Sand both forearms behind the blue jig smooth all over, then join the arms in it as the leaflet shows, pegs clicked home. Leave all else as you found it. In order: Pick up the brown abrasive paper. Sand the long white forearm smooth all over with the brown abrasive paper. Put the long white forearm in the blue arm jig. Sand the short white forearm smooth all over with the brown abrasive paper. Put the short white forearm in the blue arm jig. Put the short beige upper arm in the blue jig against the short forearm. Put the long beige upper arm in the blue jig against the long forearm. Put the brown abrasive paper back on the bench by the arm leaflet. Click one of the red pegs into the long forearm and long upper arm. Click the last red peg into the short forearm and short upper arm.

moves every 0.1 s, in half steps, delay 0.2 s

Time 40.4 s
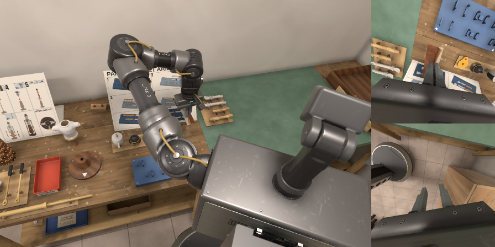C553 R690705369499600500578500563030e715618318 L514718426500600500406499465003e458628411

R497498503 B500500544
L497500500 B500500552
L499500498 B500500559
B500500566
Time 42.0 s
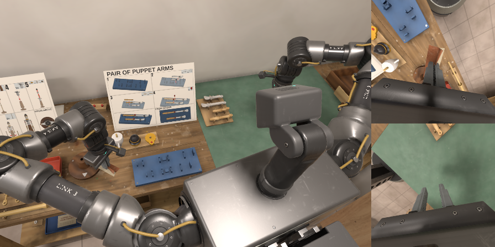C553 R599705438500600500511500599030e651618421 L434718354500600499458500409003e406628301

B500500568
B500500561
R503500500 B500500555
L501498502 B500500547
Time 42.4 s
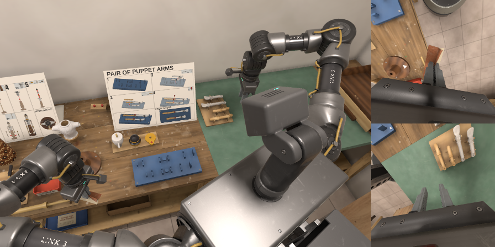C553 R569705442500600500491500600030e624618436 L425718326500600500478500402003e408628270

R503500500 B500500538
R503500500 B500500529
L501500502 B500500521
R503500500 L503500503 B500500511
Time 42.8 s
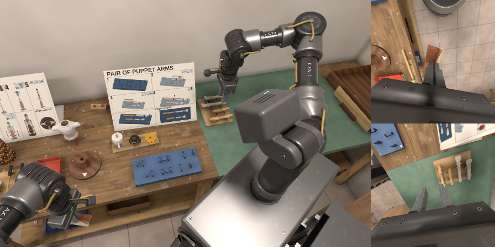C553 R550705442500600500478500598030e607618443 L422718309500600500490500400003e411628252

R504500502 L501500504
hold
hold
hold
